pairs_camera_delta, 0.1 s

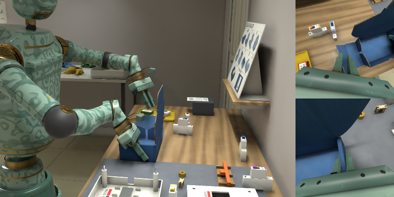R -10 213 1214, 59 80 10, -16 24 -96, 9. L 12 31 1481, 42 90 -5, -63 25 -74, 15. Base. Camera 533, 1 -97 -25

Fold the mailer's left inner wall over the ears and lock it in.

R: position x=+2 y=+9 z=+1 rotation rx=-0.6 ry=+0.8 rz=-2.1 grip=-3 | L: position x=+9 y=+0 z=+8 rotation rx=-2.8 ry=-6.2 rz=-5.9 grip=-4 | base forward=+0 left=+0 turn_left=+0.0
